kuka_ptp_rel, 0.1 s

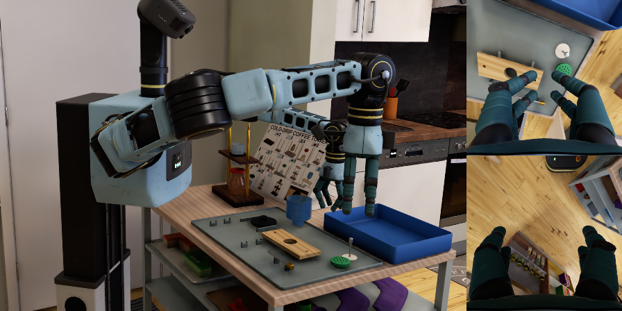R joints 122 40 -108 80 113 -98 -53, 525 -231 1213, 0 0 -100, 0 100 0, 112, tips 19 -66 131, 19 66 131, -19 66 131, -19 -66 131. L joints 87 73 -96 96 -92 81 -9, 464 404 990, -1 0 -100, 86 -51 -1, 20, tips 19 18 131, 19 -18 131, -19 -19 131, -19 18 131. Torso joints 782. Base. Camera 502 -1207 1509, -20 95 -23, 98 21 3

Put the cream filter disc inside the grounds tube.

R: PTP_REL {A1 0.02, A2 0.02, A3 0.00, A4 0.05, A5 0.00, A6 0.00, A7 0.03}
L: PTP_REL {A1 -1.07, A2 -2.53, A3 0.06, A4 -3.47, A5 0.40, A6 -1.24, A7 -3.98}
L: GRIP(20.1)
